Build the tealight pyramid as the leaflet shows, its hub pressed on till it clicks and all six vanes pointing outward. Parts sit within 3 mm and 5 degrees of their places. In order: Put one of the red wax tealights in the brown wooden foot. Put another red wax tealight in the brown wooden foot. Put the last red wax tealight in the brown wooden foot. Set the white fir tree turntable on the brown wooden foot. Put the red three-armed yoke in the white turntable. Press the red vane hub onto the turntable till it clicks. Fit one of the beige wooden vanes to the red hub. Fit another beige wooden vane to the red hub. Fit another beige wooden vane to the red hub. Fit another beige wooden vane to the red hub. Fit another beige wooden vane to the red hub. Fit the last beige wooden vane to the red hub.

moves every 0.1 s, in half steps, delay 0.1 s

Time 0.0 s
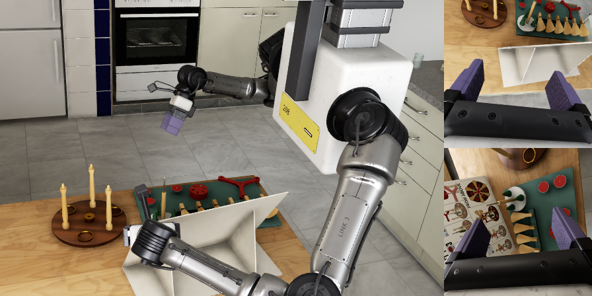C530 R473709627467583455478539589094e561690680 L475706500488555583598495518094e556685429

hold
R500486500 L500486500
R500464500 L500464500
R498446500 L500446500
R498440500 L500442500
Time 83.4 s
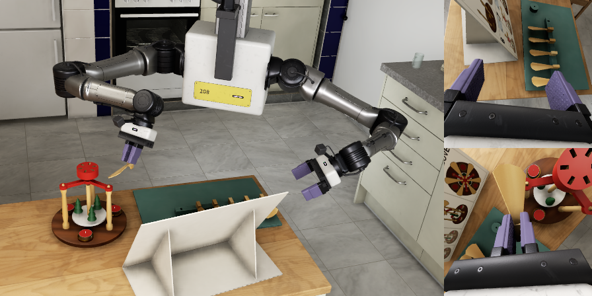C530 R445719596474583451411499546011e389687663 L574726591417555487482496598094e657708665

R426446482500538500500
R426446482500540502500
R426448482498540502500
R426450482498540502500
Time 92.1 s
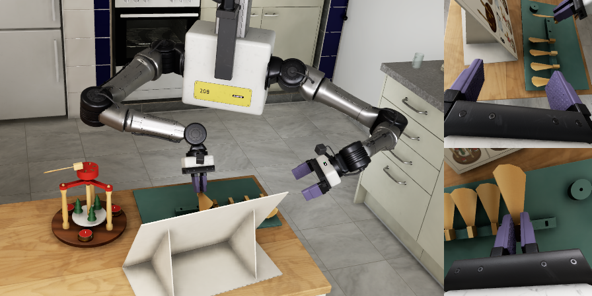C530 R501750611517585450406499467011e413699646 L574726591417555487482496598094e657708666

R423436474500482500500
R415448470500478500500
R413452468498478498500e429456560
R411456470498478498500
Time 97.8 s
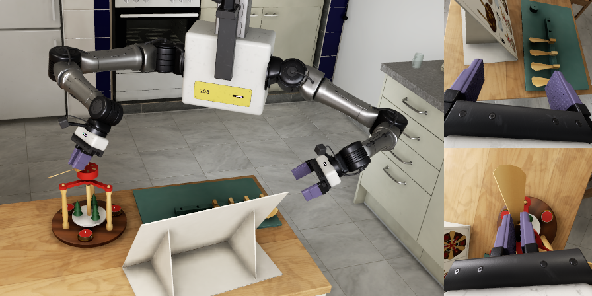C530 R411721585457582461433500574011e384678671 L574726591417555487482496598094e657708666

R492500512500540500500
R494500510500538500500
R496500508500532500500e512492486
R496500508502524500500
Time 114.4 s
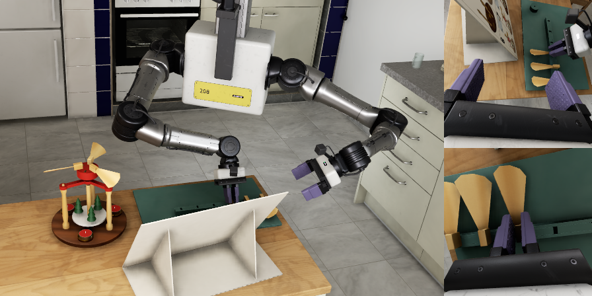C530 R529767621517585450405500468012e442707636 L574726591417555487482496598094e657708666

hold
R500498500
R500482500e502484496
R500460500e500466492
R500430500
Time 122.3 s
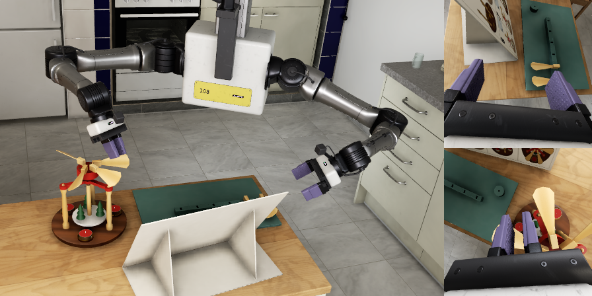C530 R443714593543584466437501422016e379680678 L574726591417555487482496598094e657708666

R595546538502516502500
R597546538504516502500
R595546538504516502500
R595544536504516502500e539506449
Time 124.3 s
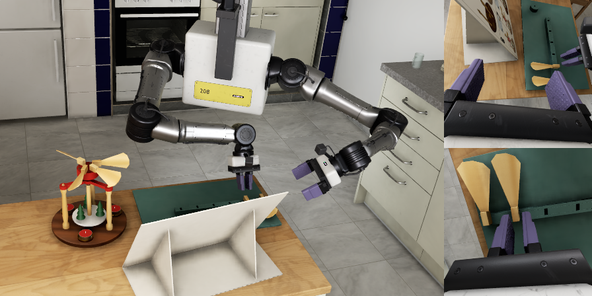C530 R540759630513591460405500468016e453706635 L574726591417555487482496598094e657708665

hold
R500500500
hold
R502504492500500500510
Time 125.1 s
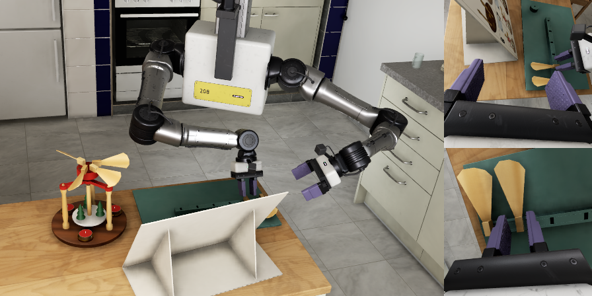C530 R542763626513591460405500468026e455708635 L574726591417555487482496598094e657708666

R502522494
R500514500
R500506500
hold
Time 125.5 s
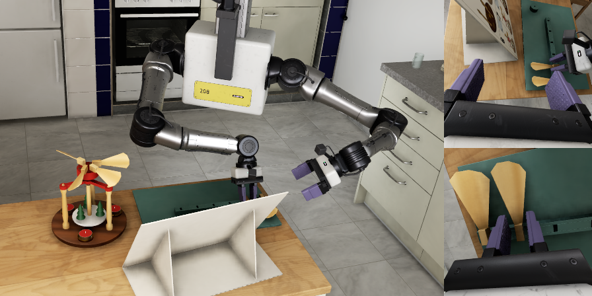C530 R542767625513591460405500468026e456710636 L574726591417555487482496598094e657708666

hold
hold
R500500500500500500480
hold
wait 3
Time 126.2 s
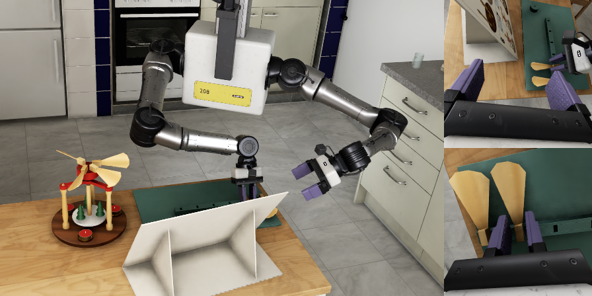C530 R542767625513591460405500468019e456711636 L574726591417555487482496598094e657708666

hold
hold
hold
R500490500
R500472500
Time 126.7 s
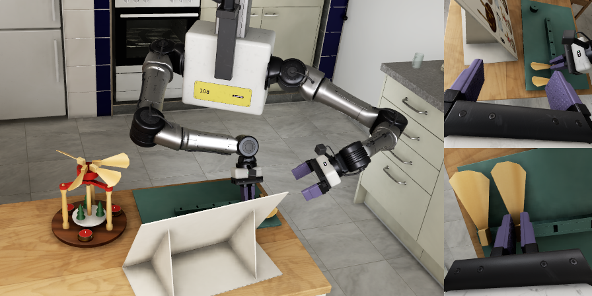C530 R542767625513591460405500468011e456711636 L574726591417555487482496598094e657708666

R496448498500502500500
R488426496500504500500
R466418491500512500500e470444489
R436424483500522500500e448448495
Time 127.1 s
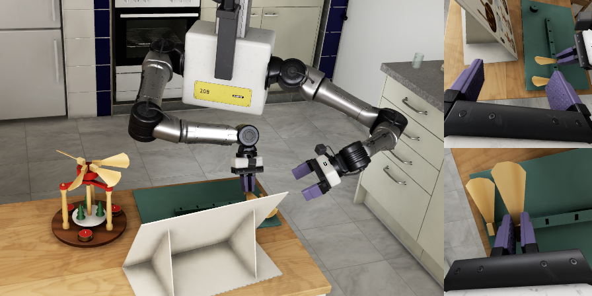C530 R540755625513591460405500470011e454705634 L574726591417555487482496598094e657708666

R412434476500530500500
R403442474498534502500
R401448472498536502500
R401452472500538502500
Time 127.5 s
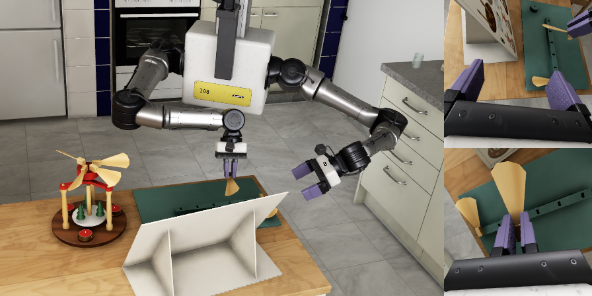C530 R522741620503590457400499491011e441696634 L574726591417555487482496598094e657708666

R401452472500538502500
R401452474498536500500
R399452474498536500500e429464527
R399452474500538502500
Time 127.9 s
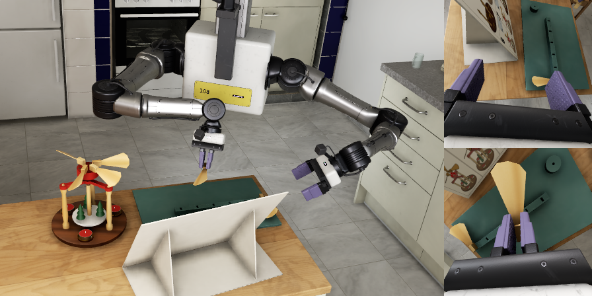C530 R501730614492590457402500518011e425690639 L574726591417555487482496598094e657708666

R401450472500538502500
R401450472498536502500
R399454474498536502500e439444539
R400452476498536502500e447438539
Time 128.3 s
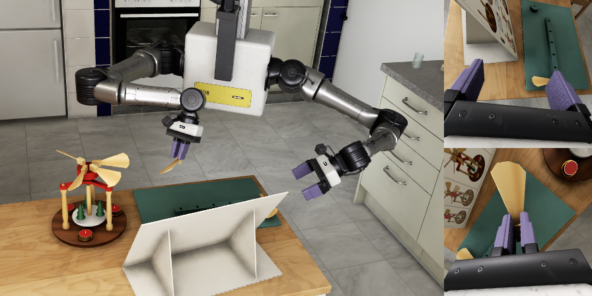C530 R480720609480590460410499544011e411684645 L574726591417555487482496598094e657708665

R401450474498536500500
R400452476500536500500e457464539
R400450476500536502500e459454541
R401450474498536502500e465458539
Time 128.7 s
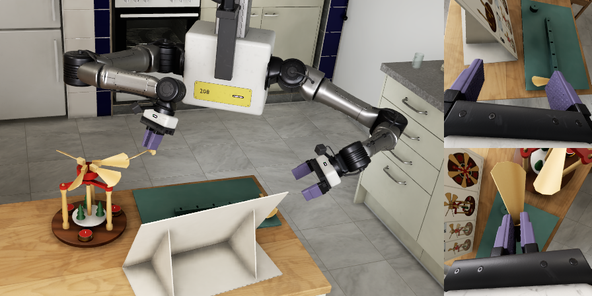C530 R459710603470589467425499566011e400673654 L574726591417555487482496598094e657708666

R401454474498536502500e471458537
R398456476498536500500e475460535
R399464474498534500500e477474532
R395478472500532502500
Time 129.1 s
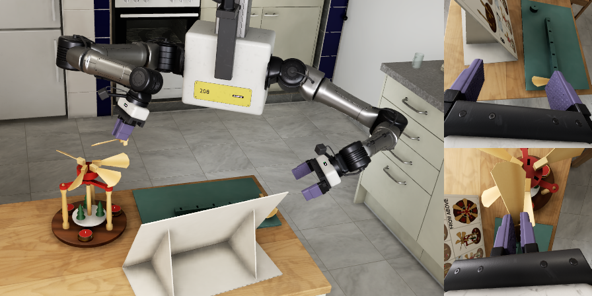C530 R437700598462589475445500583011e394664662 L574726591417555487482496598094e657708666

R399504470500524502500
R409534468498516500500
R421558468498508502500
R437566473500502502500
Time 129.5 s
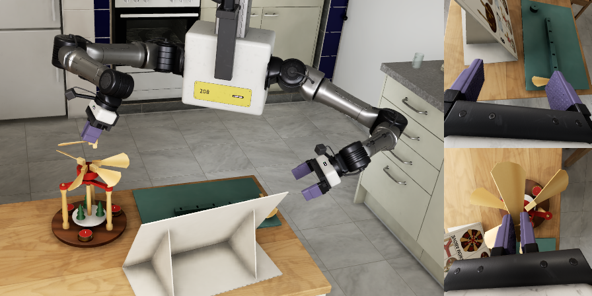C530 R416703591458589481459500591011e389666667 L574726591417555487482496598094e657708665

R456558481
R478544490
R494528496
R500514498
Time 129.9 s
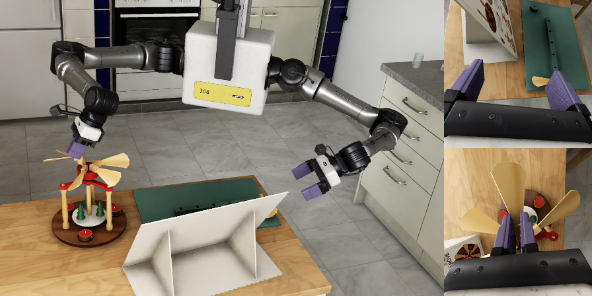C530 R408714588457588481459500591011e387672667 L574726591417555487482496598094e657708665

R502504500
hold
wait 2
R500504500
R500506500
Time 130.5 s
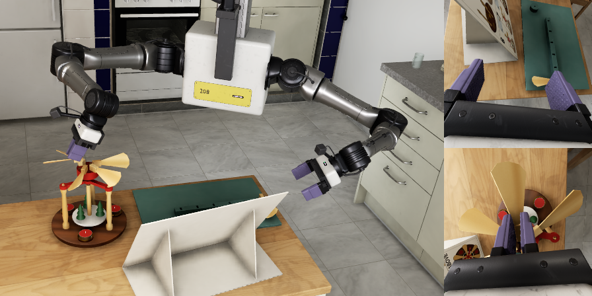C530 R409715588457588481459500591011e387673667 L574726591417555487482496598094e657708665

R500510500
R500512500
R500514500
R500516500
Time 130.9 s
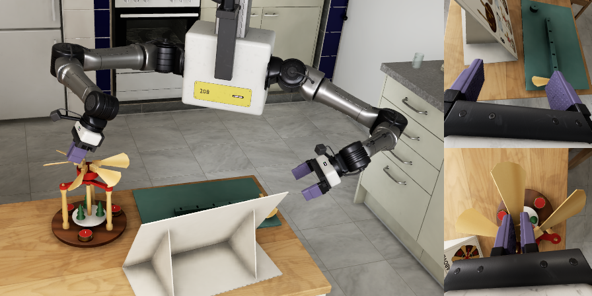C530 R409717588457588481459500591011e387674667 L574726591417555487482496598094e657708665

R500518500
R500518500
R502510498500492500500
R502504494500482500500e496494506
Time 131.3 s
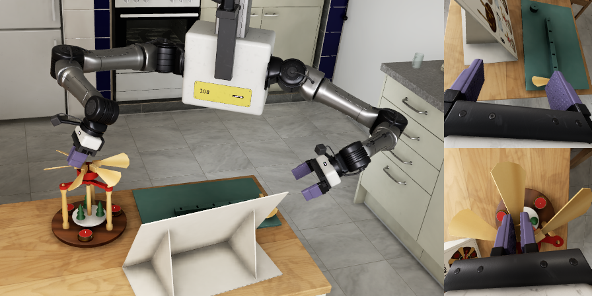C530 R409721588457588481459500591011e387675667 L574726591417555487482496598094e657708665

R504500490500472500500
R506500490500466500500
R508500490500462500500
R508500490500460498500
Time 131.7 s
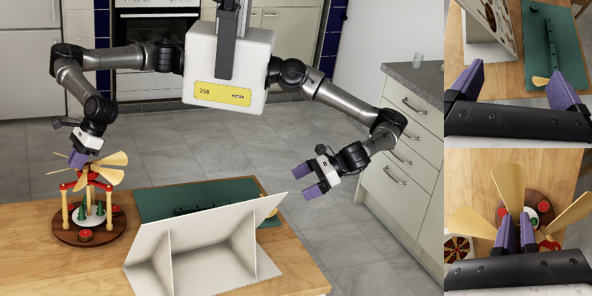C530 R410721586462588472440499580011e386675669 L574726591417555487482496598094e657708666

R510500490500460498500
R510500490498460500500
R512500490498460500500
R512500492500462500500
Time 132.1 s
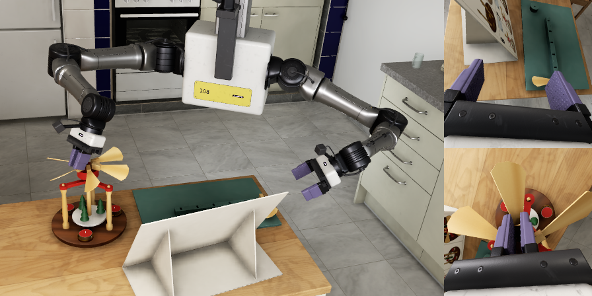C530 R412721584472588462419500559011e383676671 L574726591417555487482496598094e657708666

R512500494500462500500
R512500494500460500500
R512500496500460500500
R512500496500462498500e494498510
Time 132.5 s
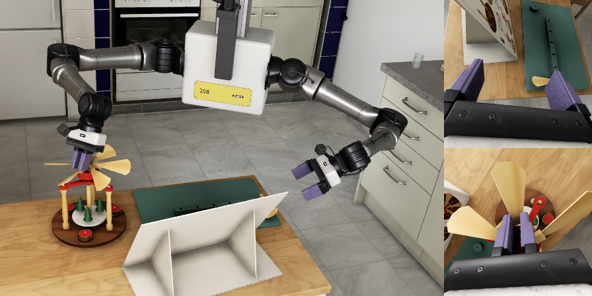C530 R414721582484588456406500534011e382677674 L574726591417555487482496598094e657708666

R512500496500462498500
R512500498500462500500
R514500500500460500500
R516500500500460500500
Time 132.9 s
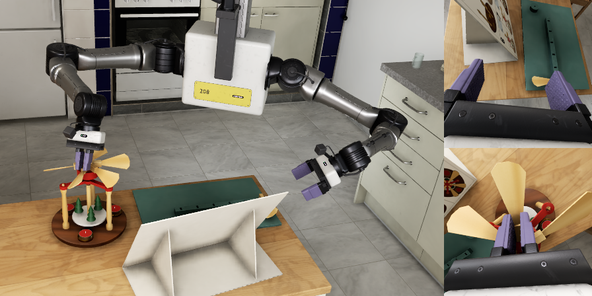C530 R417721582497588453400500506011e380677676 L574726591417555487482496598094e657708665

R514500500500462500500
R514502502500462500500
R514502502500460498500
R512500504500460498500
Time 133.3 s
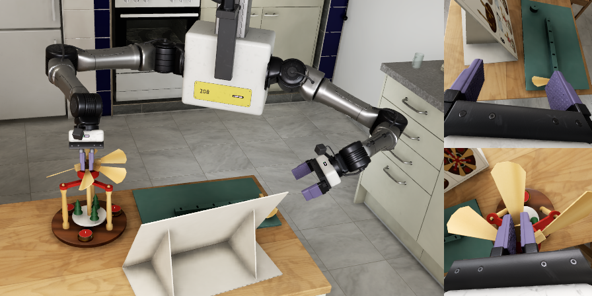C530 R420721582511588454403500477011e380678677 L574726591417555487482496598094e657708665

R512500504500462500500
R512500506500462500500
R514500506500460500500
R512500508500460500500
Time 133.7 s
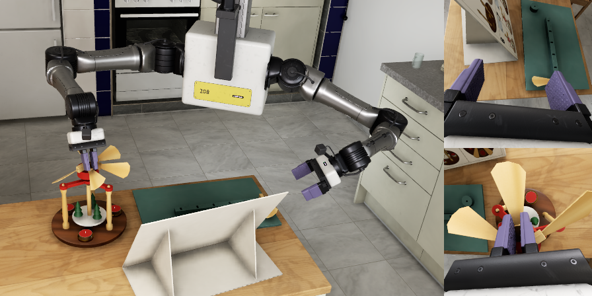C530 R423721583524588459413500451011e379680677 L574726591417555487482496598094e657708666

R512500508502462500500
R510502508502462500500e504498494
R510500510500460500500e504502492
R508500512500460500500e504506492
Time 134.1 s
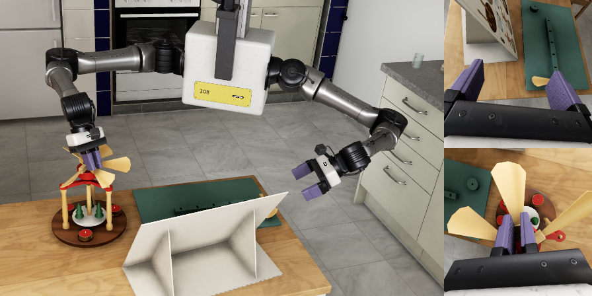C530 R425721585534588468431500428011e380681676 L574726591417555487482496598094e657708665

R508502512500462500500
R508500510500462500500
R506502510500468500500
R504502508500476500500
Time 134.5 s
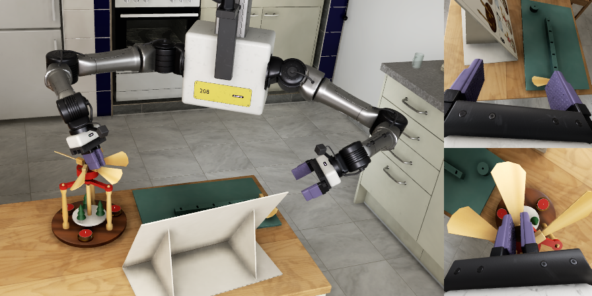C530 R427721587542588478453500411011e381683675 L574726591417555487482496598094e657708666

R502502504500486500500
hold
R500502500502500500500
hold
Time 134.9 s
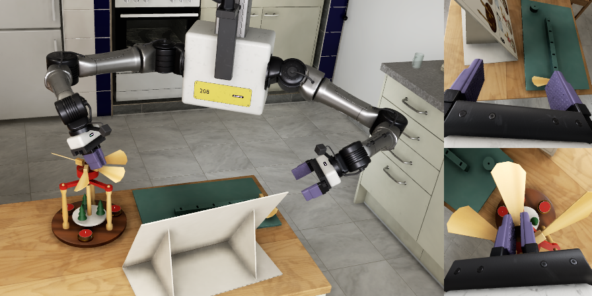C530 R427721588543588482461500408011e381683674 L574726591417555487482496598094e657708666

hold
R500502502500500500510
R500502502500500500505
hold
hold
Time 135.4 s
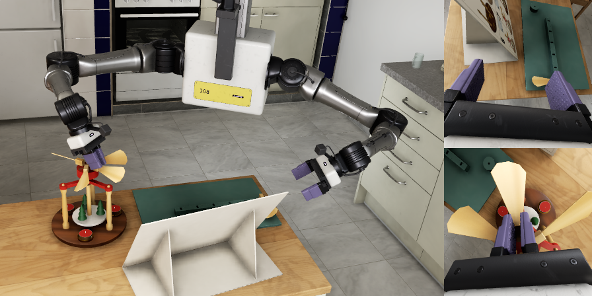C530 R427721588544588482461500408011e381683674 L574726591417555487482496598094e657708666

hold
hold
R500494500
R500468500
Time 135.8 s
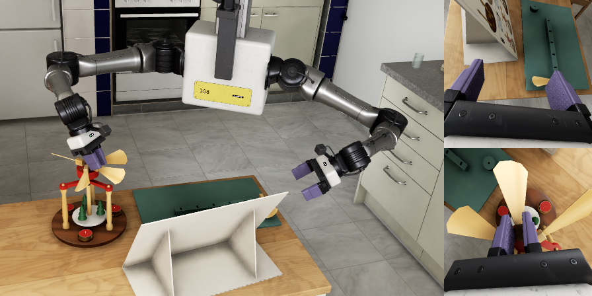C530 R427721588543588482461500408016e381683674 L574726591417555487482496598094e657708666

R506444500500502500500
R534446511500506500500
R568468523498512500500
R589502534498516500500e498490504
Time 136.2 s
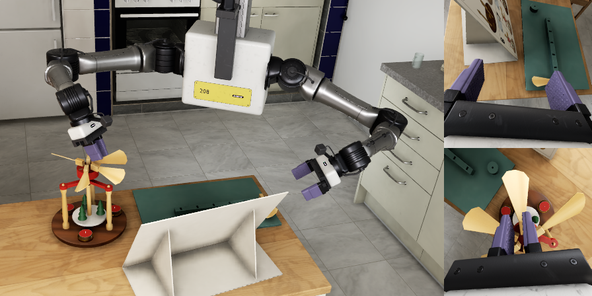C530 R430712589543588481459500409016e381680674 L574726591417555487482496598094e657708666

R597526538498518498500e502492498
R599536536498520498500e508500488
R599540536500520498500e510506484
R599542536500518498500e519506472
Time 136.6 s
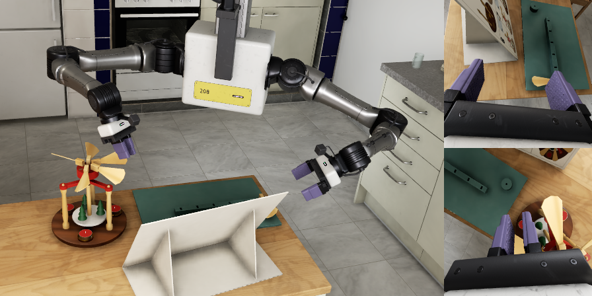C530 R450716596540588474448499415016e382679673 L574726591417555487482496598094e657708665

R597542536500518498500e527504465
R597540536498518498500
R597542538498518498500
R597538538498520498500
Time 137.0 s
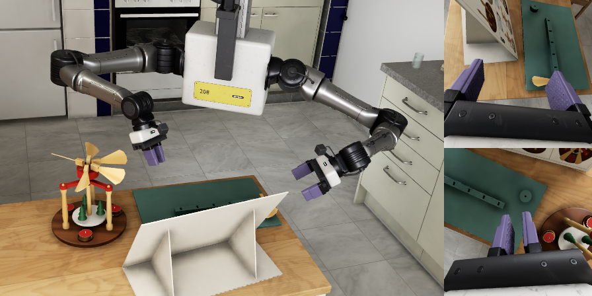C530 R471725604537587469437499423016e387680666 L574726591417555487482495598094e657708665

R597540536500520498500
R597542536500518498500
R597542536498518498500
R597542538498520498500e583534440
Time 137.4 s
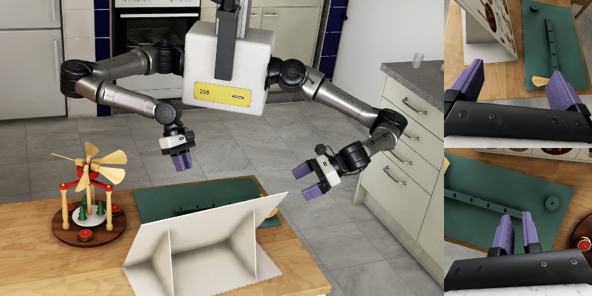C530 R491733612534587463427500432016e398684654 L574726591417555487482496598094e657708665

R597540538498520498500e591532442
R597540536498520498500
R597542536500518500500
R597542538500518500500
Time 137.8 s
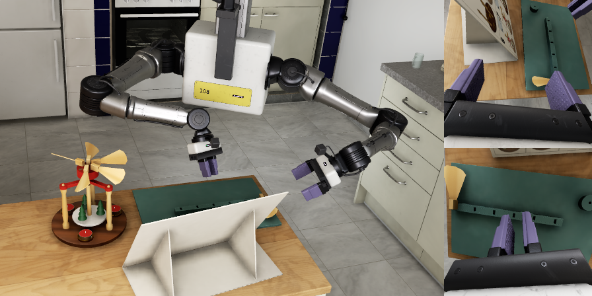C530 R512742619529586457418499443016e417692642 L574726591417555487482496598094e657708665

R597542538498518498500
R597540538498518498500e614548478
R597540536498520498500e620542487
R595540536498520498500e620542497
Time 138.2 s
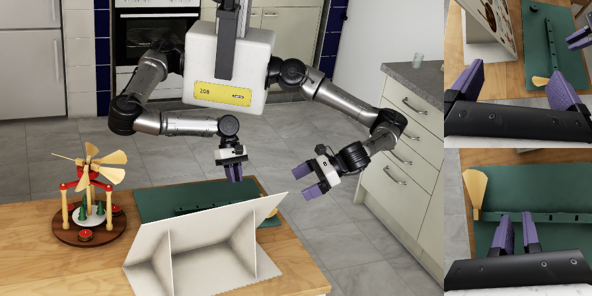C530 R532751627523585454411500455016e441703635 L574726591417555487482496598094e657708665

R591540536500516500500e612542504
R569530529500512500500
R544518519500508500500
R520508506
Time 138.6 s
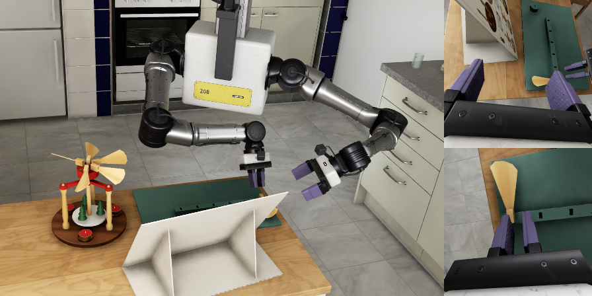C530 R551759635518585450406500466016e464711636 L574726591417555487482496598094e657708665

R506502502500502500500
hold
hold
R502510484500500500510
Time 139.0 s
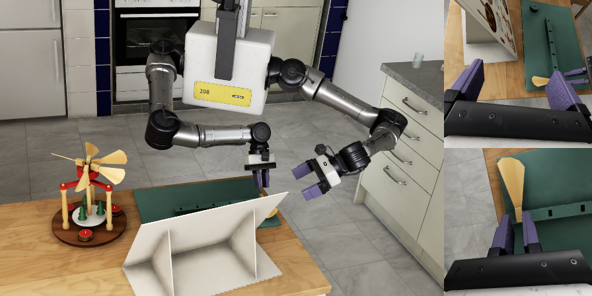C530 R554760636517585450405500468016e468712636 L574726591417555487482496598094e657708665

R507520470
R509524470
R506524478
R504522490
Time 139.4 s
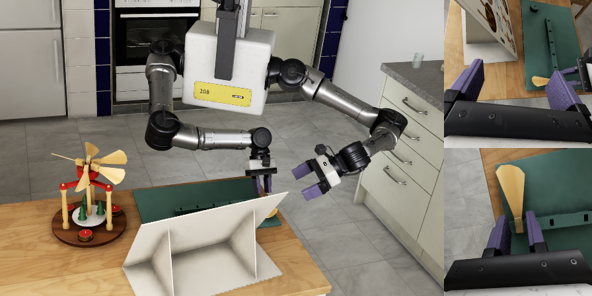C530 R555763631516585450405500468026e468713637 L574726591417555487482496598094e657708665

R500520496
R500512500
hold
hold
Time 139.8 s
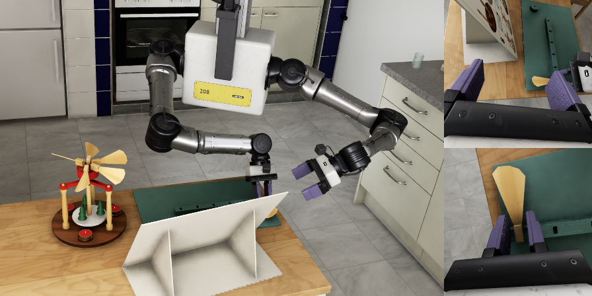C530 R555767630517585450405500468026e468716637 L574726591417555487482496598094e657708665

R500500500500500500480
hold
hold
hold
hold
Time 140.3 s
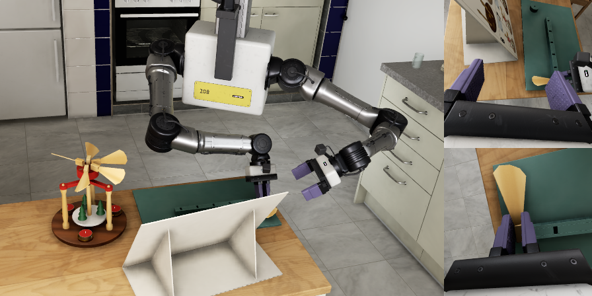C530 R555767630517585450405500468012e468716637 L574726591417555487482496598094e657708665

hold
R500496500
R500482500
R498460500
R490436498500502500500
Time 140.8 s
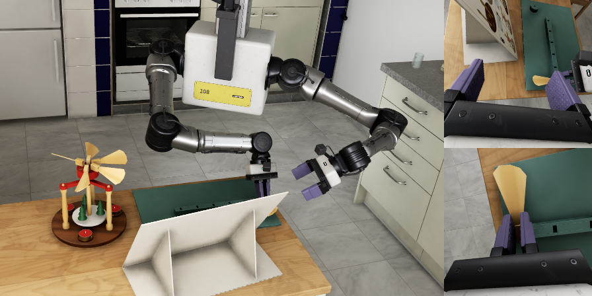C530 R555765630517585450405500468011e468715637 L574726591417555487482496598094e657708665

R478420494500506500500e482452486
R450420485500516500500
R422432478498522500500
R405444474498526500500
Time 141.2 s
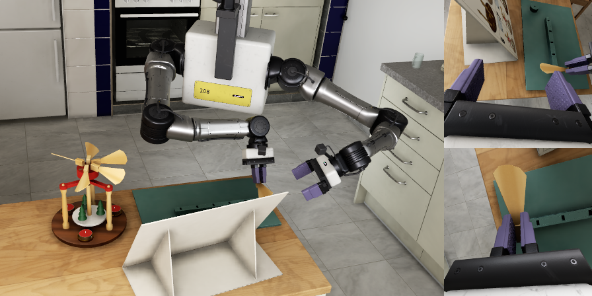C530 R548749628513585449403500475011e464706635 L574726591417555487482496598094e657708666

R399452472498528502500
R397454472500530502500
R397456472500530502500
R397456472500530502500e420466510
